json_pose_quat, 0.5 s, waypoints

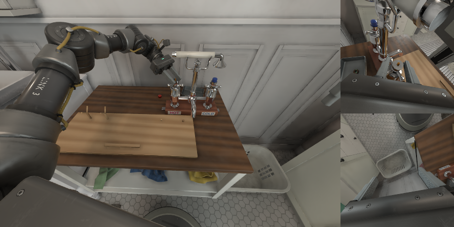R 472 -360 271, 0 0 -100, 0 100 0, 110. L 625 137 183, -34 -78 -53, -92 40 1, 38. Base. Head 16 44. Camera 130 22 458, 69 20 -70, 28 -96 0
{"right": {"position": [0.472, -0.360, 0.271], "rotation": [0.001, 0.000, 1.000, 0.002], "gripper": 0.110}, "left": {"position": [0.625, 0.137, 0.183], "rotation": [0.408, 0.481, -0.730, 0.263], "gripper": 0.038}, "base": [0.000, 0.000, 0.000], "head": [0.279, 0.771]}

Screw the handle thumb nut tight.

{"right": {"rotation": [0.002, 0.000, 1.000, 0.001]}, "left": {"position": [0.622, 0.138, 0.184], "rotation": [0.237, 0.764, -0.430, 0.419]}, "base": [0.000, 0.000, 0.001]}
